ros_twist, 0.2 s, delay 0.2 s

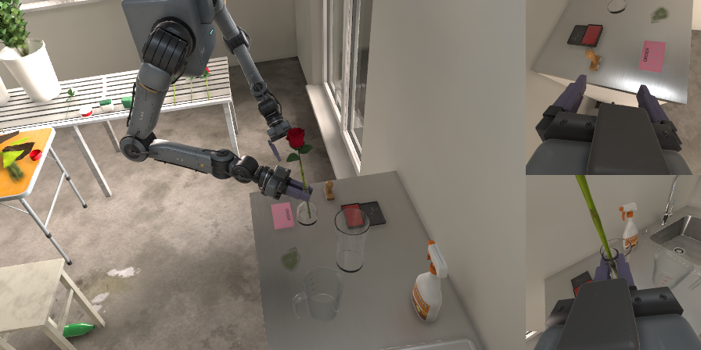R 421 -383 1211, 93 -25 -26, -26 -97 0, 17. L 336 -17 1058, 45 -64 -62, -89 -34 -29, 94. Base. Camera 484 -1261 2153, -16 71 -69, 99 11 -11

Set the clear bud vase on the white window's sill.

right_twist: {linear: {x: 0.000, y: 0.000, z: 0.000}, angular: {x: 0.00, y: 0.00, z: 0.00}}
right_gripper: {position: 0.011}
left_twist: {linear: {x: 0.000, y: 0.000, z: 0.000}, angular: {x: 0.00, y: 0.00, z: 0.00}}
left_gripper: {position: 0.094}
cmd_vel: {linear: {x: 0.047, y: 0.182}, angular: {z: 0.47}}
